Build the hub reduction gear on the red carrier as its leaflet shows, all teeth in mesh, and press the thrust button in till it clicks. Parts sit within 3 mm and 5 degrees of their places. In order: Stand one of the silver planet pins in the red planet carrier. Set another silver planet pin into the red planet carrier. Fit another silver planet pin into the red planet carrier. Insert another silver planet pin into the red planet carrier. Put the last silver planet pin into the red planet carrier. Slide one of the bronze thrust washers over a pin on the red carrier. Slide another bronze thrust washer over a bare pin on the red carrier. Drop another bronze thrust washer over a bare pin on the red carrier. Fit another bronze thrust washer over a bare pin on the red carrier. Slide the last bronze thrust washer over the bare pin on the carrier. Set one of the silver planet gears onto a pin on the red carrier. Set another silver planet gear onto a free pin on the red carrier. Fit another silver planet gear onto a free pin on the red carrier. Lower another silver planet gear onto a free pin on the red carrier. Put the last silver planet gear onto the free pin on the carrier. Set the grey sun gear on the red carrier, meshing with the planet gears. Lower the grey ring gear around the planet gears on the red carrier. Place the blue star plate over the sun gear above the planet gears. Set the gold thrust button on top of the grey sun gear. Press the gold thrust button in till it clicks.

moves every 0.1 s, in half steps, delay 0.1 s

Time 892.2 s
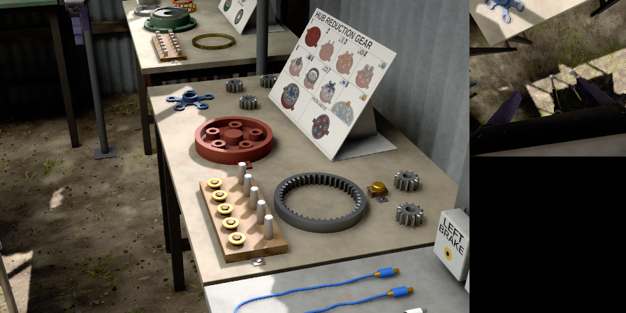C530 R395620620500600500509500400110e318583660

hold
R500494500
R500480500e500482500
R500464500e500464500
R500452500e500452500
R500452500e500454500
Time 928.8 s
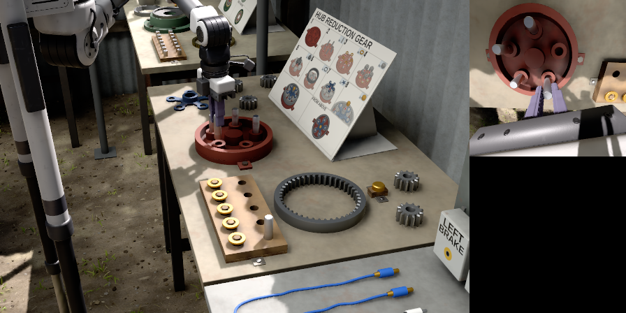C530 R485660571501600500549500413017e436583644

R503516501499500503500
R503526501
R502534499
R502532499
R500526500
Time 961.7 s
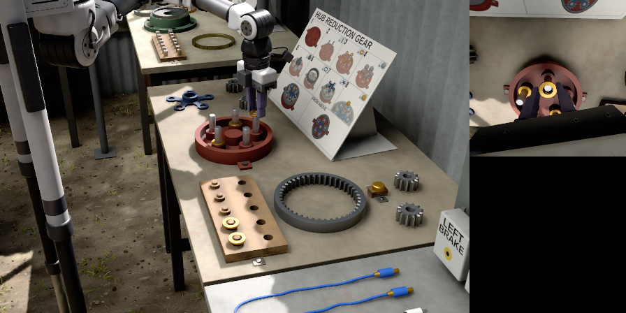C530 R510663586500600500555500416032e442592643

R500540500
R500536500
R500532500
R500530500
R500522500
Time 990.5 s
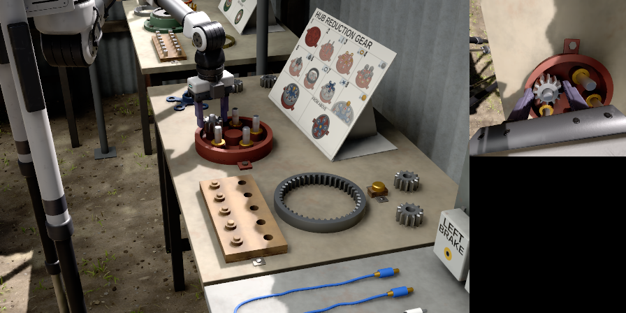C530 R481668588500600500587500549059e420585649

R505452528500498500503
R512464562500496500500
R518480594500496500505
R520492610500496500500
R522498616500494500500
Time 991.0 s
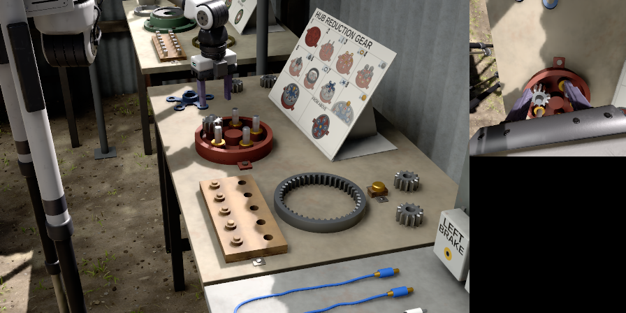C530 R483659602500600500586500551064e410580649

R521500619500494500500
R521500619500494500505
R521500619
R522500616502496499500
R520500617503494501500
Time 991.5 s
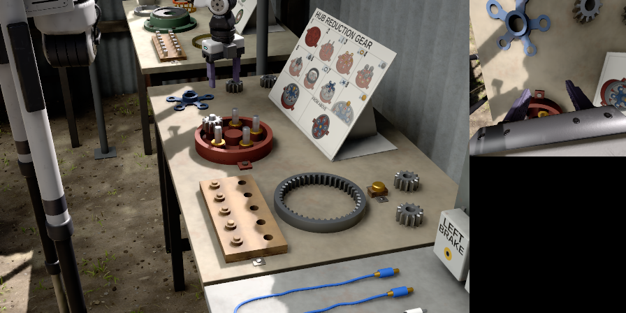C530 R489658632500600499584500555069e402584650

R520500617503494501504
R521500619502494499500
R523504612502494499500
R520512604
R516524584500496500503
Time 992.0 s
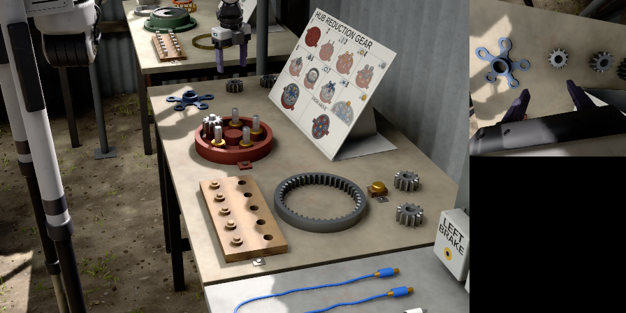C530 R494659662500600500581501559073e404587651

R510536558
R506536532502498499500
R505528513
R501516504
hold
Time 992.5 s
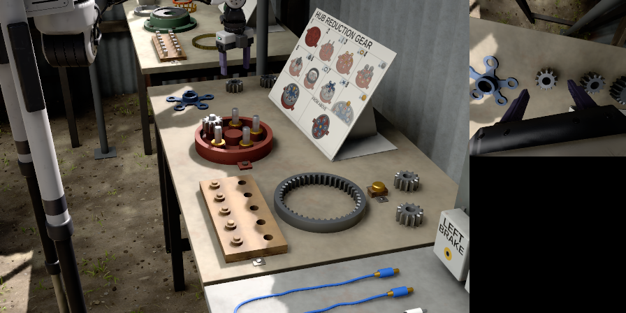C530 R495667673500600500580500560076e409594652

R500502500
hold
hold
R498514501
R496530500
R494550500
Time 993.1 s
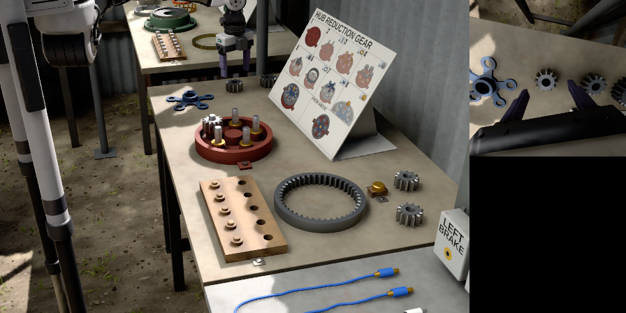C530 R495669673500600500580500560076e409594652

R496558501500502500500
R498548501
R500532500
R500514500
hold
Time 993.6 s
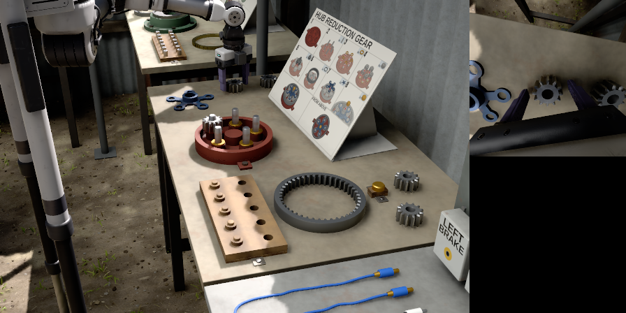C530 R495680673500600500580500560076e409600653

R500500500
R500500500500500500465
hold
hold
hold
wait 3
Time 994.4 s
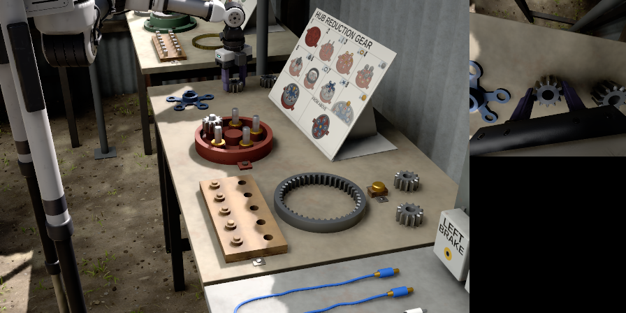C530 R495680673500600500580500560053e409600653

hold
R500496500
R500480500
R500458500
R500422500
R500398496
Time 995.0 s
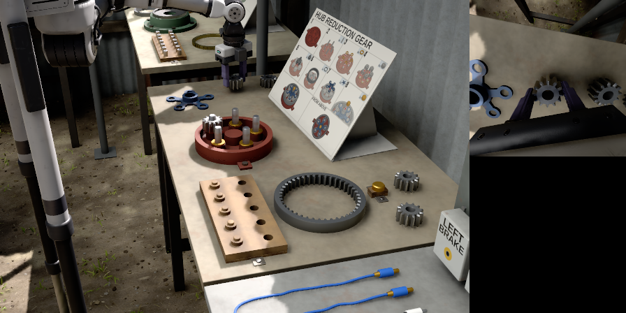C530 R495675673500600500580500560053e409598652

R505394479
R508410454
R513440424500504500500
R516468399
R519488385498506501500
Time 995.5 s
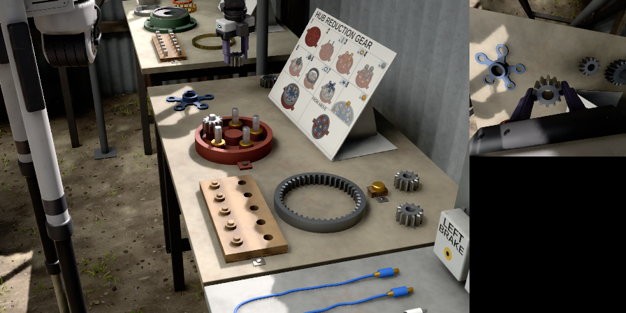C530 R497654659500600501581500558053e408585651

R520496382498506501500e523496498
R520498382498506501500e527500498
R519500380499506498500e533496496
R519498380e542490492
R520498382500504500500e548488490
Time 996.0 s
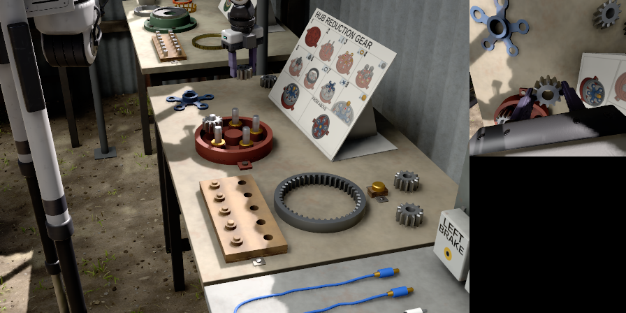C530 R502653629500600500584499554053e415583649

R518498383498506501500e555488487
R518498383498506501500
R518498383500506500500
R519500385500504500500
R517504396500504500500
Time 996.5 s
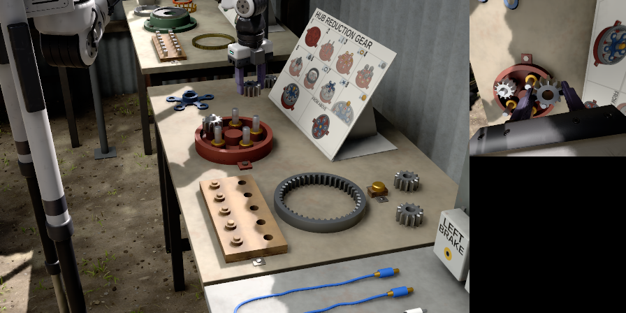C530 R507653599500600501586500550053e431580645

R514510415497504499500
R508514445
R503514471500502500500
R502508488
hold
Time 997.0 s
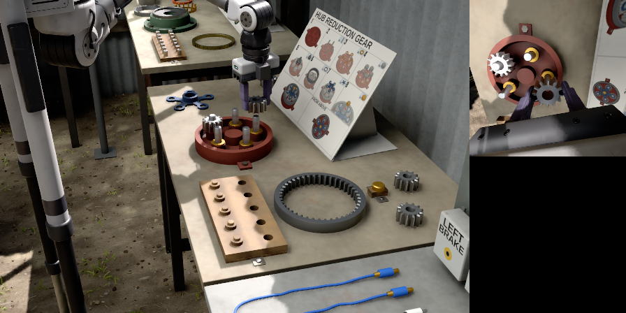C530 R510657586500600500588500548053e441581642

hold
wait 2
R499510503
R498522505498500501500
R498534505
R499538503
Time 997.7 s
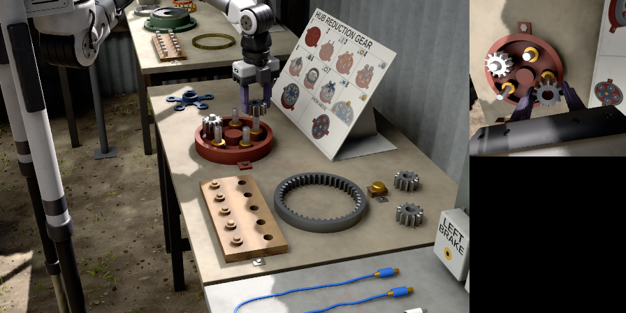C530 R509659586500600500588500548053e441583642

R500536500
R500532500
R500526500
R500524500
R500518500
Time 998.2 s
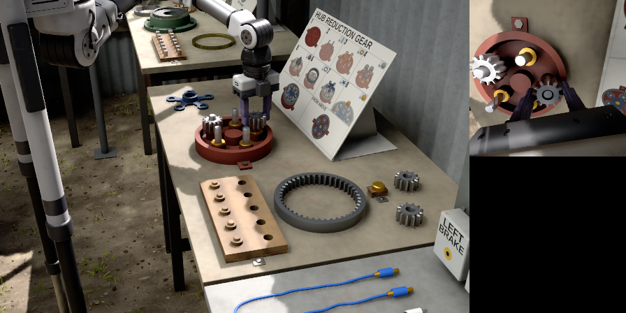C530 R509668587500600499587501548053e442587642

R500512500
hold
R501500502
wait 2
R501502502502500499510
R501502502502500499506
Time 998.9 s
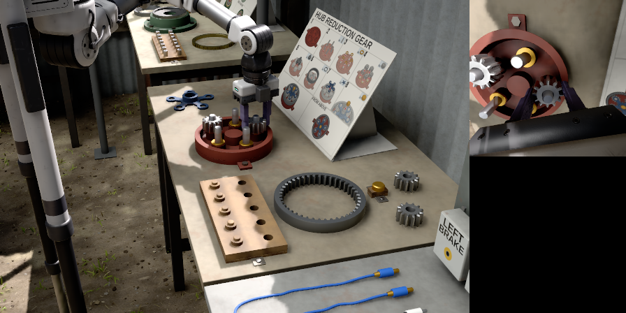C530 R509671587500600499588501548053e443589642

hold
hold
R499490498
R499472498
R501456502
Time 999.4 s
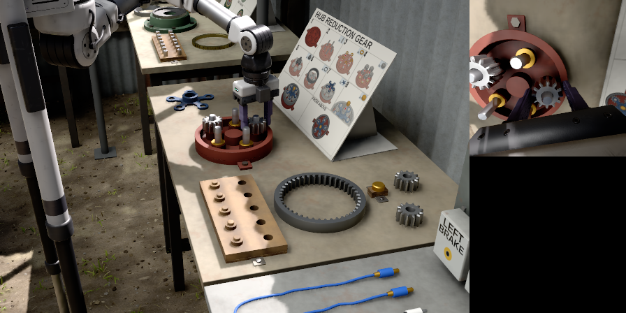C530 R509671587500600500587500548059e443588642

R500448506
R502452527500502500503
R505464562500506500500
R507480594500508500504
R508490613500506500500
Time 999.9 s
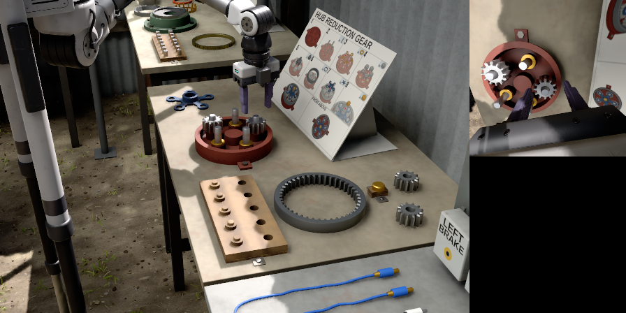C530 R510659592500600500588500547059e438583643

R510498619500506500504
R511500620500508500500
R510500619500508500500
R508500619502508499500
R510500619502508499504
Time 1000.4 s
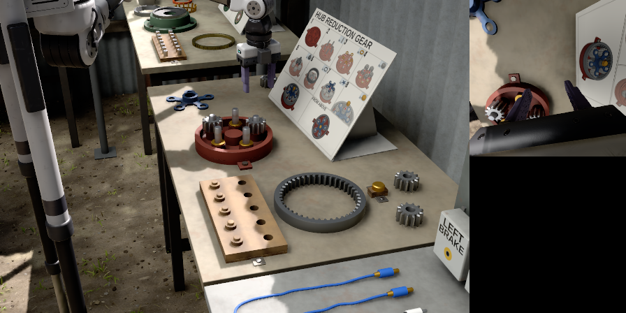C530 R512658622500600499591500541065e427586648

R510500619502508499500
R510500619502508499500
R511500620502506499500
R513500620502506499504
R517500618502506499500
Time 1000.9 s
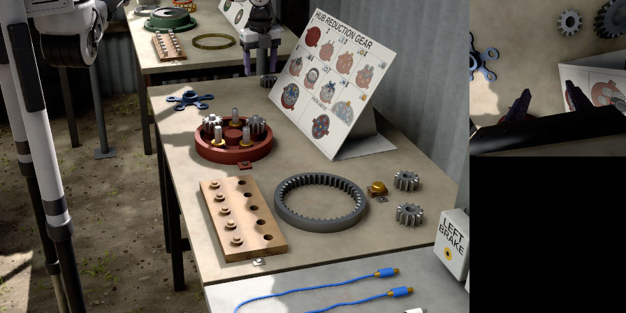C530 R515658655501600499594500534073e426591649

R520498610502508499500
R527498601502508499500
R531504578503508501503
R530510548503506501500
R527522524502504499500
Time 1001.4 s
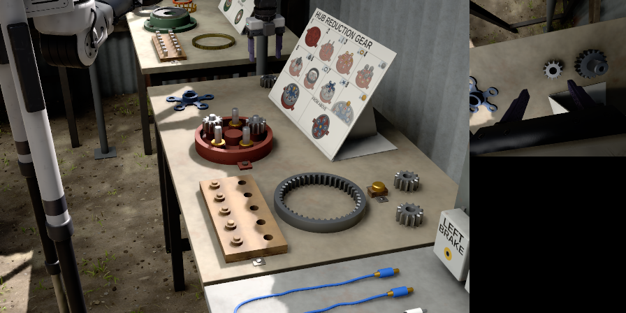C530 R519659679500600499596500529076e435595647

R517536510
R509540505
R504532500
R502516499
hold
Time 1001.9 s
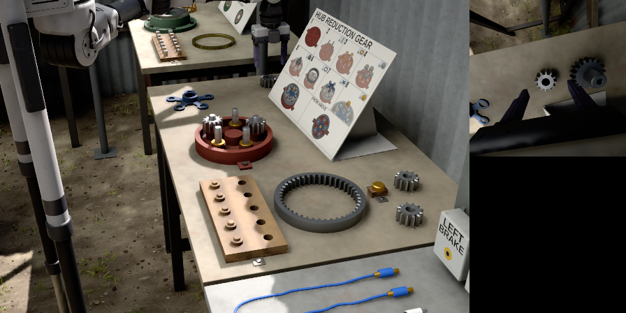C530 R523666682500600500596500527076e441600645

hold
hold
R498514501
R496530500
R494544500
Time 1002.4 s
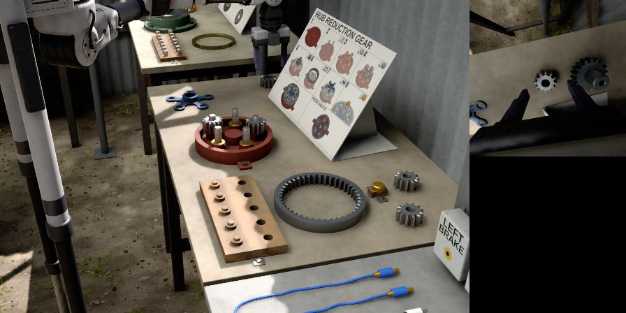C530 R523670682501600500596499527076e441601645

R496546500499498503500
R497544499
R499536498500500500500
R498524501
R498514501
